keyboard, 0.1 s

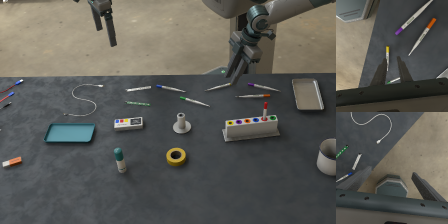R -319 883 1402, 0 100 0, -50 0 87, 128. L 150 994 1221, -34 94 -1, 45 15 -88, 30. Camera 1046, -6 68 73, 100 9 0

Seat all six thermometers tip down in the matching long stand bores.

L> a2 f4 w5 k2 e3 l2
